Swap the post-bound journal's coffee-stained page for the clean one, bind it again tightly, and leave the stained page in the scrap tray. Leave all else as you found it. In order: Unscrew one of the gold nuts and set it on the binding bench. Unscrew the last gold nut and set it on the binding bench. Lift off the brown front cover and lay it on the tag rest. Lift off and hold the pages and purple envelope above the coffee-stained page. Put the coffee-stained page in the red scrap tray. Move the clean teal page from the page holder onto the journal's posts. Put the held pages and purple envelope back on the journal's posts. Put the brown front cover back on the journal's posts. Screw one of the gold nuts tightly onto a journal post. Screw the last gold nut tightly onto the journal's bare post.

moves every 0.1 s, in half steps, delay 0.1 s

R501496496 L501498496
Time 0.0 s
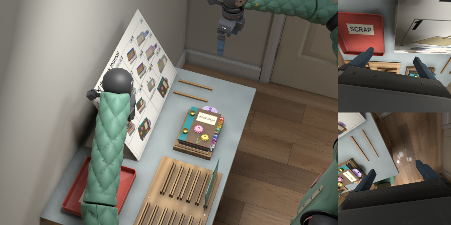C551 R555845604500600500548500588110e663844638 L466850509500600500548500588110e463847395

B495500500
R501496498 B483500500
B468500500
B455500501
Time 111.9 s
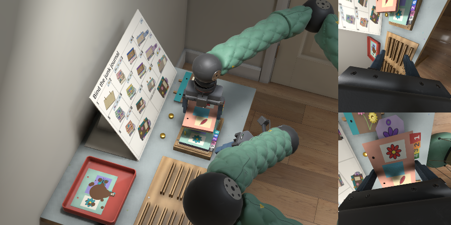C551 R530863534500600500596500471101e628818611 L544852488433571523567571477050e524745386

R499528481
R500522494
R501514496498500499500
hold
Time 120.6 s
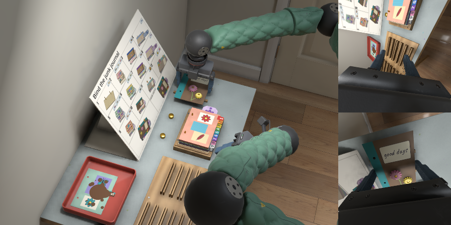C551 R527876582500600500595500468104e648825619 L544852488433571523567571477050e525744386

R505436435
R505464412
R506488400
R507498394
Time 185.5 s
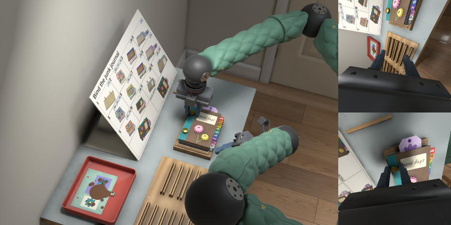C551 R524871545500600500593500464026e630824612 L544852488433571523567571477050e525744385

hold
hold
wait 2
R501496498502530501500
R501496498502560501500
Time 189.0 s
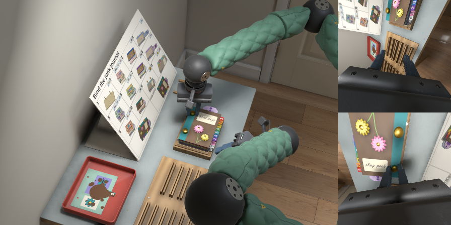C551 R524871545500600499400500502017e631818612 L544852488433571523567571477050e525744385

R501496498502502501515
R501496498502502501513
R501496498500500500500
hold
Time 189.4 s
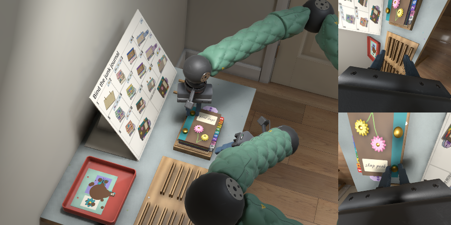C551 R524871545500600500400500502030e631818612 L544852488433571523567571477050e525744385

hold
R501488496
R503474497500500500503
R503452503
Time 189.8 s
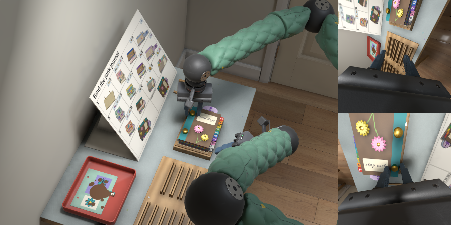C551 R524869545500600499400500502030e631817612 L544852488433571523567571477050e525744386

R507436512500496500518e503474497
R519428530500478500500
R531430548502458501516
R536432559500436500500
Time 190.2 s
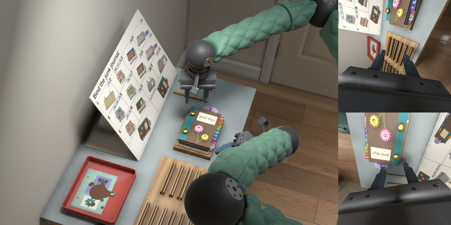C551 R527857550500600500400500491058e634813612 L544852488433571523567571477050e525744386

R536436559500422500512
R533440554500416500500
R527446545502416501504e529496508
R519462528502430501500
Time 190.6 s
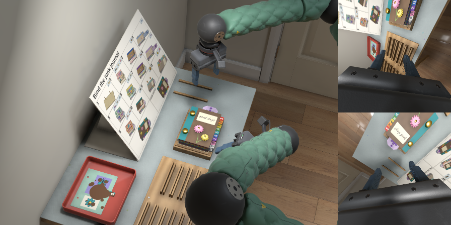C551 R534843563500600499422499437080e645812616 L544852488433571523567571477050e525744385

R512474516501444498500
R506488508501470498500
R501494502500490500500
hold
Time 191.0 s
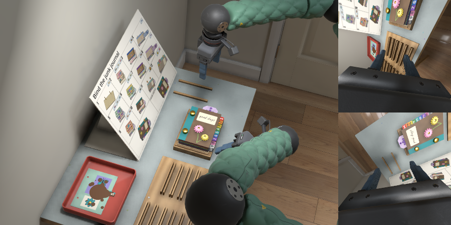C551 R537839567500600500448500415080e649811617 L544852488433571523567571477050e525745385

hold
hold
hold
hold
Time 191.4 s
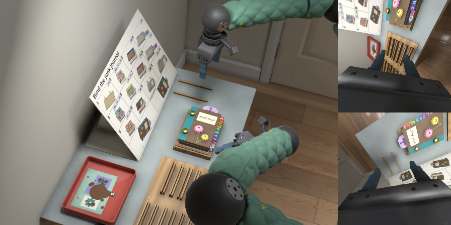C551 R537839567500600499448500415080e649811617 L544852488433571523567571477050e525745385

hold
hold
hold
hold
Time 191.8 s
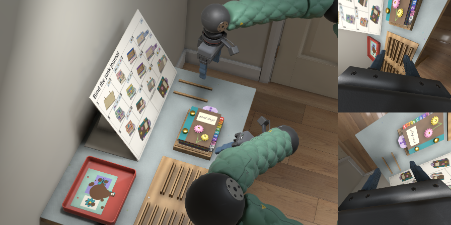C551 R537839567500600499448500415080e649811617 L544852488433571523567571477050e525745385

done
